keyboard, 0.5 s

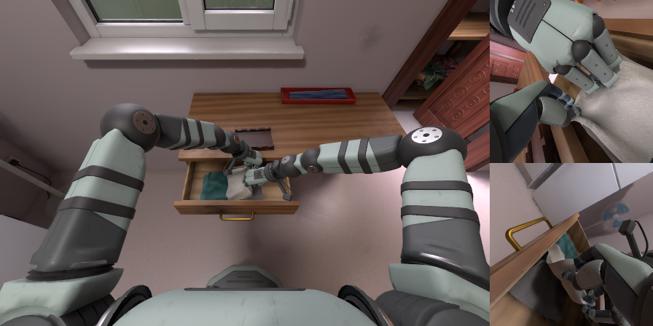R 25 630 332, -10 98 19, -99 -10 -1, 0, tips 12 36 102, 14 49 105, 3 48 105, -11 44 103. L 25 630 417, -11 97 22, -99 -10 -2, 0, tips 14 -37 102, 15 -50 105, 3 -47 104, -11 -44 102. Base. Head 0 55. Camera 1415, 0 82 57, 100 0 0

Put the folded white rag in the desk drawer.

R> d32 f22 w1 e1 l3 L> d33 f22 e1 l3
